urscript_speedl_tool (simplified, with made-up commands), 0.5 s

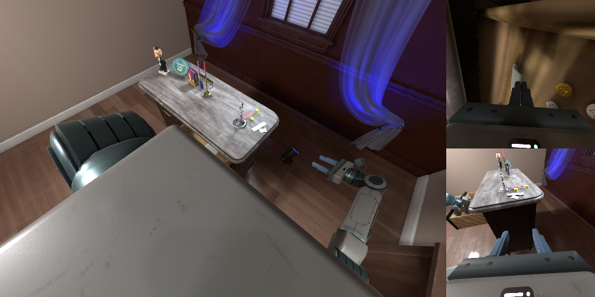R 468 673 326, -55 43 72, 80 0 60, 50. L -81 878 473, 39 64 66, -33 76 -55, 2. Camera 1614, 0 86 51, 100 0 0

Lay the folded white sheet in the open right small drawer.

right: speedl(in_tool([0.000, 0.000, 0.000, 0.00, 0.00, 0.00]), a=5)
right: rq_move(138)
left: speedl(in_tool([-0.001, 0.003, 0.002, -0.02, 0.00, 0.00]), a=5)
left: rq_move(186)
